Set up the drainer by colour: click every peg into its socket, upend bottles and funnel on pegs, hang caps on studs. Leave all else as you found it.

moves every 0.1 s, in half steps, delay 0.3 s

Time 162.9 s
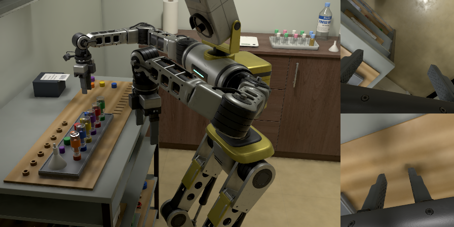C526 R412672647503600499523500597037e474619680 L484640497500600500539500408110e536601449

R495506596501522502500
R494506581501518502500
R496504559501514502500
R497502538502510500500
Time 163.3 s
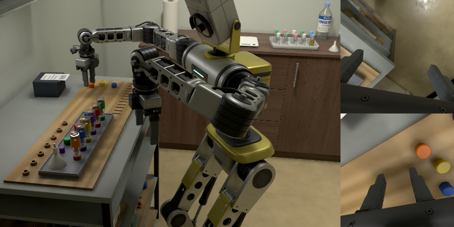C526 R411673671501600499542500591040e481619685 L484640497500600500539500408110e536601449

R498500518
R499500504
hold
hold
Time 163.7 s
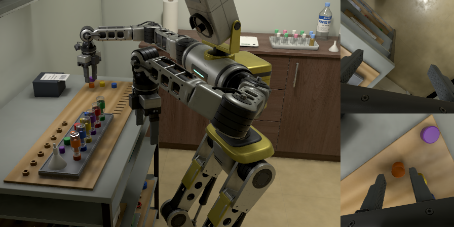C526 R410674682500600500550500587040e483619686 L484640497500600500539500408110e536601449

R500518500
R500534500
R500536498
R500526498
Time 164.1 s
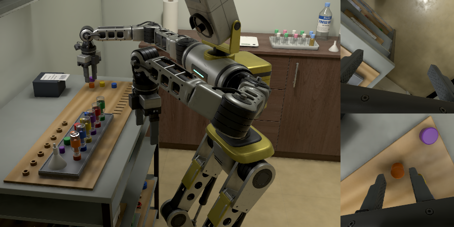C526 R410674682500600500550500587040e482619686 L484640497500600500539500408110e536601449

R502516500
hold
hold
hold
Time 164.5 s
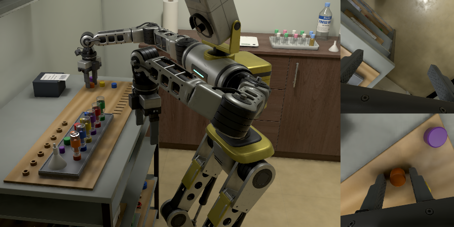C526 R410681682500600500550500587040e482620686 L484640497500600500539500408110e536601449

R500498500500500500496
hold
R500500500500500500496
hold
R500500500500500500496
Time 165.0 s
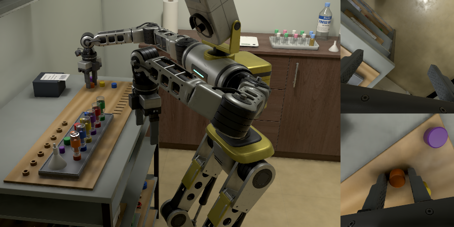C526 R410681682500600500550500587036e482620686 L484640497500600500539500408110e536601449

hold
R500500500500500500496
hold
R500500500500500500496
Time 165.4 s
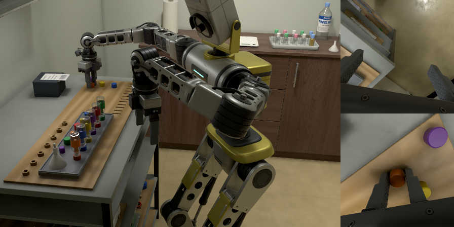C526 R410681682500600500550500587028e482620686 L484640497500600500539500408110e536601449

hold
R499492498
R499476496
R499468479500496500500
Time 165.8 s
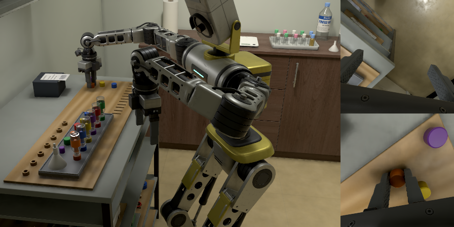C526 R410681682500600500550500587024e482620686 L484640497500600500539500408110e536601449

R502476453500492500500
R503486422500488500500
R504490402500484500500
R505490392500482500500
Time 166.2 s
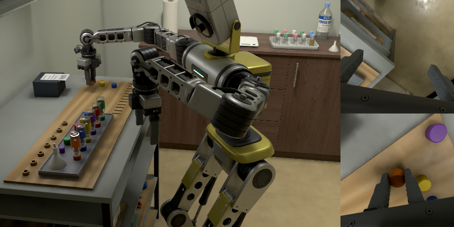C526 R410677680500600500549500587024e482619686 L484640498500600500539500408110e536601449

R505490390498480500500e471496484
R505492390498480500500e466494479
R505492390498480500500e461494474 Le502498499
R505490390500482500500
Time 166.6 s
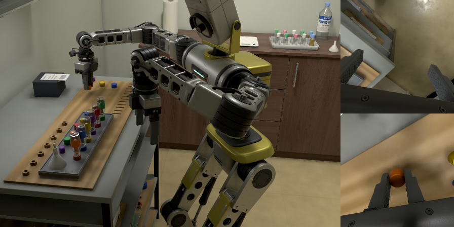C526 R411674658499600500537500593024e480619684 L484640497500600500539500408110e536601449

R505490390500482500500
R503490389500480500500
R503492389500480500500
R505490390500482500500e450494444 Le500500502
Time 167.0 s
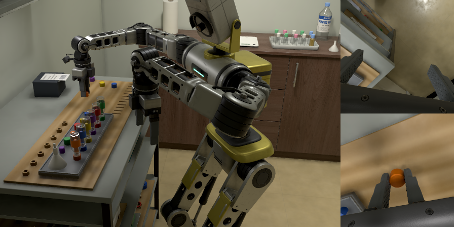C526 R412672634500600500523500597024e472618678 L484640497500600500539500408110e536600449

R505490390498482500500e450492438
R505490390498482500500e451494432
R503490389500480500500e455496427
R503490391500480500500e458496421
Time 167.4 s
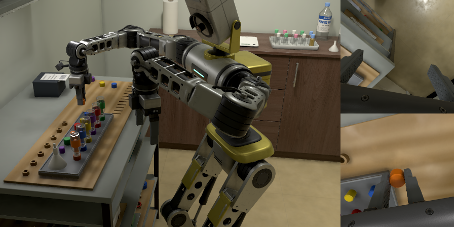C526 R413670610500600501509500600024e460618668 L484640498500600500539500408110e536600449

R505490392500482500500e462494414
R505490392500482500500e470492416
R505490392500482502500
R504492402498482501500
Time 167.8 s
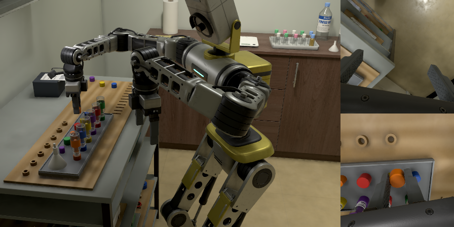C526 R414668586500600500495500600024e450617651 L484640497500600500539500408110e536600449

R504498420498486500500
R501506447500490500500
R501518471
R500520490
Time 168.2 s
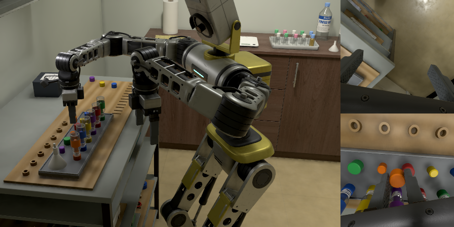C526 R415666564500600500482500598024e445616632 L484640497500600500539500408110e536600449

R500512498
hold
hold
R500510502
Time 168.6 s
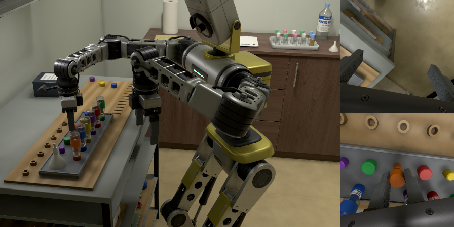C526 R416669559500600500478500598024e444617625 L484640498500600500539500408110e536600449

R500520502
R500526500
R500524500
R500522500
R500516500
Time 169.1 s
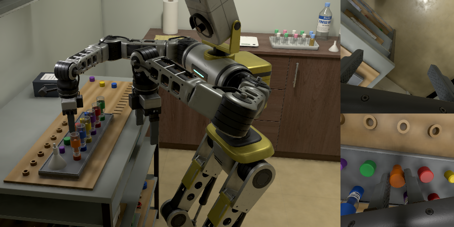C526 R416671559500600500479500598024e444618625 L484640497500600500539500408110e536600449

R500510500
hold
hold
R500502500498500500510
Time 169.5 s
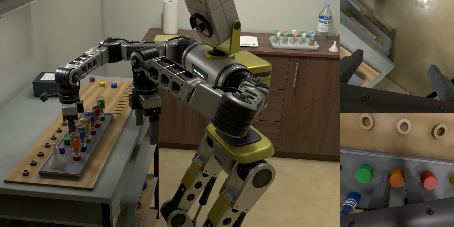C526 R416676559500600500479500598024e444620625 L484640497500600500539500408110e536600449

hold
hold
hold
hold
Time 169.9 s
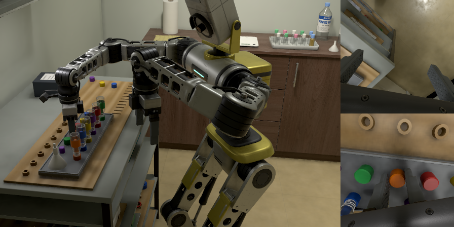C526 R416676559500600499479500598034e444620626 L484640497500600500539500408110e536600449

hold
R500478500
R501456502
R502444515500502500500
R506448534500506500500
R510468566500514500500
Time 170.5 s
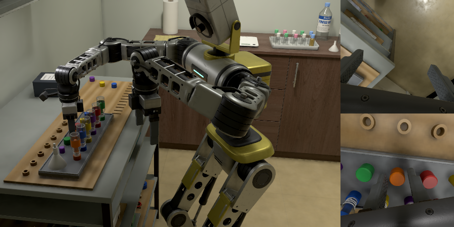C526 R416673559500600499478501598034e444620626 L484640497500600500539500408110e536600449

R516492591500520498500
R519506606500522498500
R518510610500522500500
R519510612500522500500
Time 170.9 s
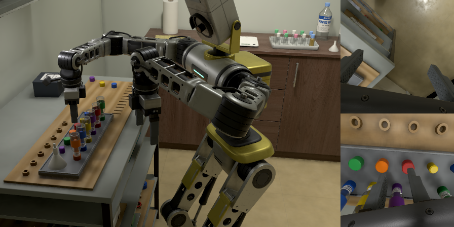C526 R417665569499600499486501599034e445615634 L484640497500600500539501408110e536600449

R520510610500522498503
R520510610502522499500
R518510610502522499500
R517510612500522500500
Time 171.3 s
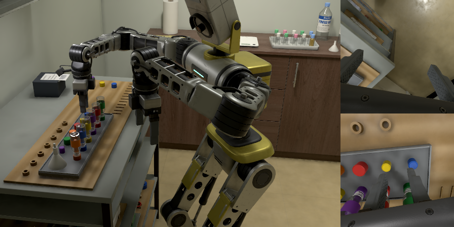C526 R421667593499600499502501600034e452617655 L484640497500600500539501408110e536600449

R519510612500522500500
R520508610500522498500
R518508610500522498500
R518510610500522500500
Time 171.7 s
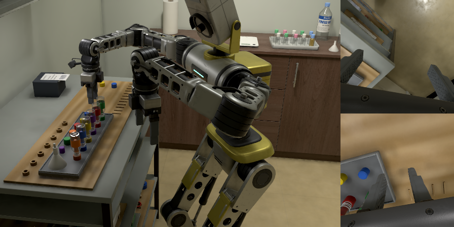C526 R425669617499600499519501598037e466618674 L484640497500600500539501408110e536600449

R520510610502522500500
R520508610502522500500
R517508612500522500503e572502526 Le500500500
R517510612500522500500e564504522
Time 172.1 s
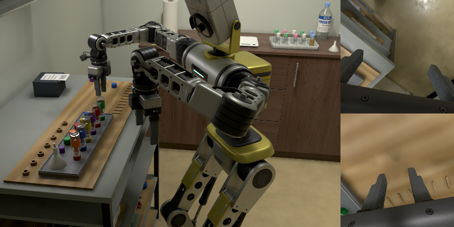C526 R429671641500600499535501594037e483618686 L484640497500600500539501408110e536600449

R518510608500522500500e558502517
R517508597500520498500e547500510
R514506584502518499500e535500509
R511506563502512500500e523500506
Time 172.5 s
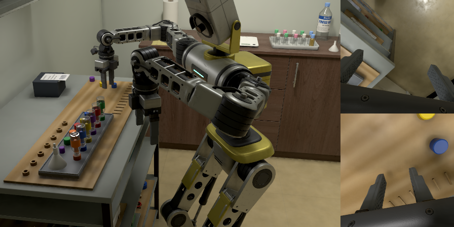C526 R433672662499600499548501588040e499619692 L484640498500600500539500408110e536600449

R506504541500508500500e516500502
R503502519500504500500
hold
hold
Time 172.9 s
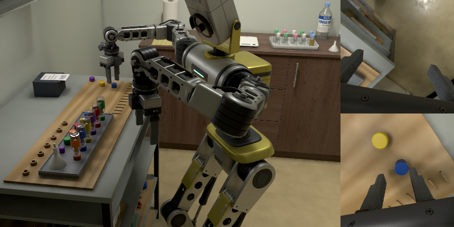C526 R436674680500600500559500581040e507619694 L484640497500600500539500408110e536600449

hold
R498516500
R498530500
R500532500
R500526500
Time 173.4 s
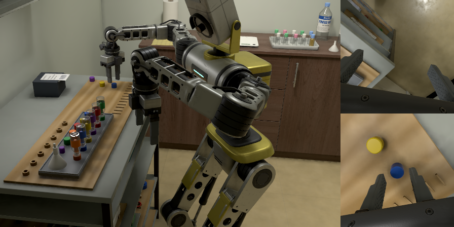C526 R436674682500600500560500580040e508619694 L484640497500600500539500408110e536600449

R500516500
hold
hold
hold
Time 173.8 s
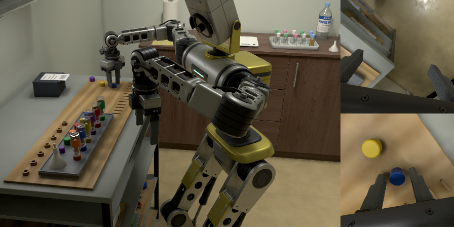C526 R436680682500600500560500580040e507618694 L484640497500600500539500408110e536600449

R500500498500500500496
hold
R500500500500500500496
R500500500500500500496
R500500500500500500496
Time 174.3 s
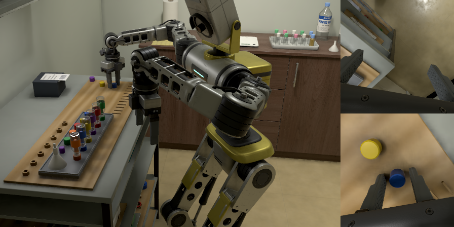C526 R436681682500600500560500580040e507618694 L484640497500600500539500408110e536600449

R500500500500500500496
R500500500500500500496
R500500500500500500496
R500500500500500500496
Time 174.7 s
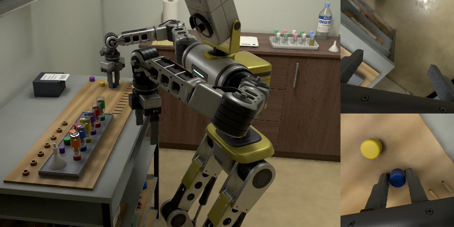C526 R436681682500600500560500580030e507618694 L484640497500600500539500408110e536600449

R500500500500500500496
hold
hold
R500490500
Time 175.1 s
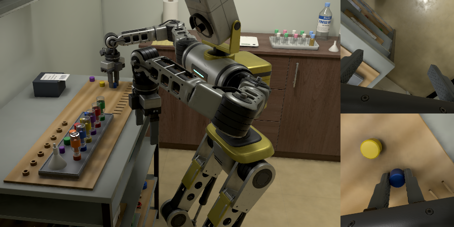C526 R436681682500600500560500580024e507618694 L484640497500600500539500408110e536600449

R499474498
R496470483500496500500
R492478457500488500500
R488486431500480500500
R483490411500474500500
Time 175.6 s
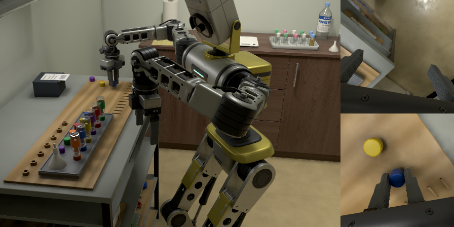C526 R436678682500600500560501580024e508618694 L484640498500600500539500408110e536600449

R482492401500470500500
R480492398500468498500
R480492398500470500500
R481492396500470500500
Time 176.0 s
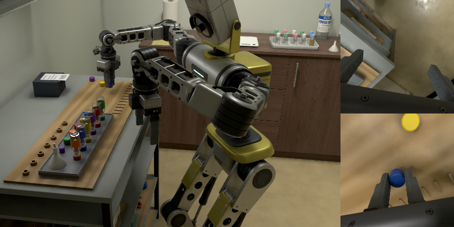C526 R433675666499600500547500588024e502618693 L484640497500600500539500408110e536600449

R481492396498470500500
R481492396498468500500
R480492398500468500500e426496457 Le500500500
R480492398500470500500
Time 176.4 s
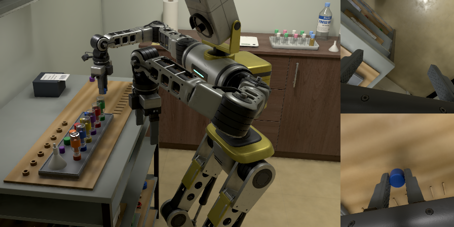C526 R429673644500600501525499597024e488618689 L484640498500600500539500408110e536600449

R478490398500470500500
R480494398500470500500
R483494405500472502500
R484492418498476501500
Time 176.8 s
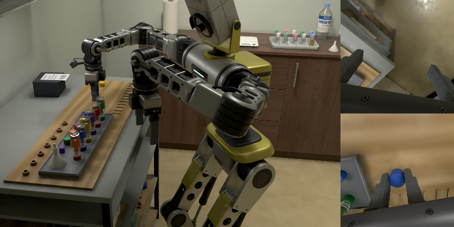C526 R425671621500600500502500600024e472618679 L484640497500600500539500408110e536600449

R487494435498480500500
R493496455500486500500
R496498474
hold
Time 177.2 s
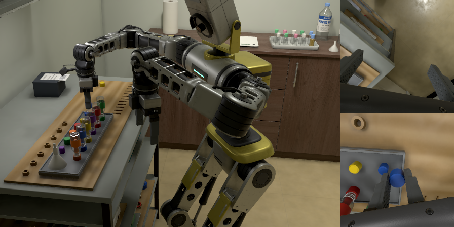C526 R421670602500600500482500598024e459618666 L484640497500600500539500408110e536600449

hold
hold
R500500500500498500500
R500502500
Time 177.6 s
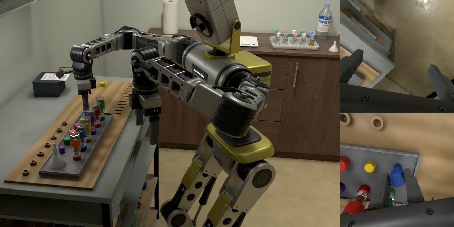C526 R421669597500600500478500598024e455618660 L484640497500600500539500408110e536600449

R500510502
R500520502
R500524500
R500524500
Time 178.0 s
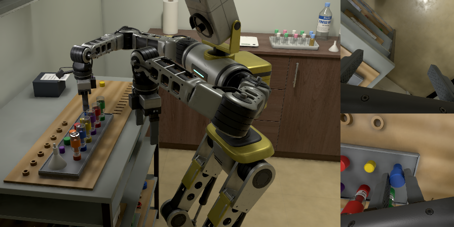C526 R421670597500600500477500597024e455618660 L484640497500600500539500408110e536600449

R500522500
R500518500
R500510500
hold
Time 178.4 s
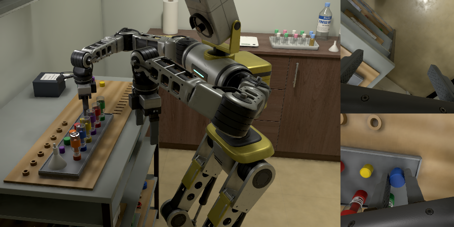C526 R421675597500600500477500597024e455619661 L484640497500600500539500408110e536600449

hold
R500502500500500500510
hold
hold
hold
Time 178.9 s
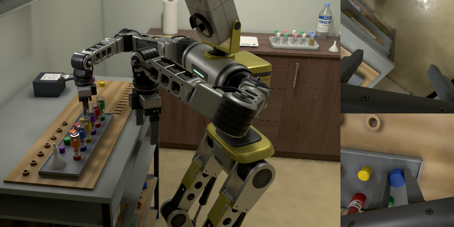C526 R420676597500600500477500597024e455620661 L484640497500600500539500408110e536600449

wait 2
R500478500
R501456502500502500500
R500446515500504500500
R499450535500508500500
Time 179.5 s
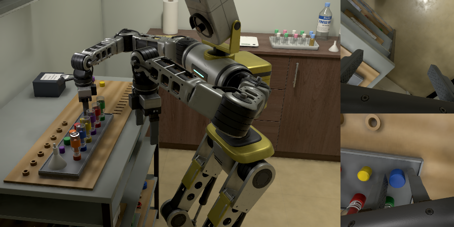C526 R421676597500600500477500597034e455620661 L484640497500600500539500408110e536600449

R500470566500518500500
R502494591500526500500
R504510606500528500500
R503514610500530500503
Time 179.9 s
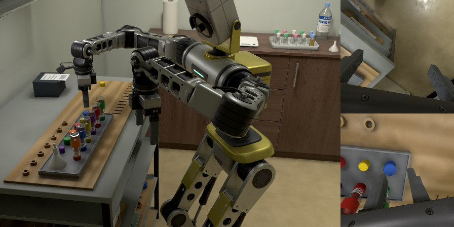C526 R420665603500600500482500598034e457617663 L484640497500600500539500408110e536600449

R501514612500530500500
R501512612500530500500
R501512612500530500500
R501514612500530500500
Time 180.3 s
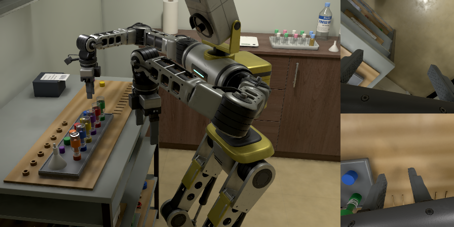C526 R421667625500600500504500600037e469618676 L484640498500600500539501408110e536600449

R503514612500530498500
R503512612500530498503
R501512612502530500500
R501514610502528500500
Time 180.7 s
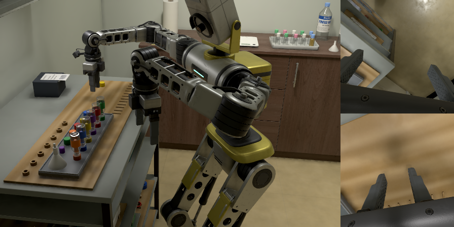C526 R421670650500600499526501597037e482618686 L484640497500600500539501408110e536600449

R502512599500526500500e526504513
R501510585500524500500e518504509
R501506562502516500500e509502506
R500504541502510500500e505500503
